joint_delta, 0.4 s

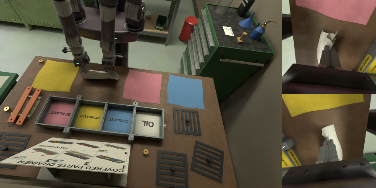R joints -20 19 37 113 0 11 -70, 335 -90 94, 0 0 -100, -100 0 0, 4. L joints -22 19 36 113 0 12 -68, 331 81 95, 0 0 -100, 100 1 0, 6. Torso joints 801. Base. Camera 916 264 812, -53 2 -85, -9 99 8

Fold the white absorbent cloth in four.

R516561497439496500488497 L516561498439496500488499 B500500500
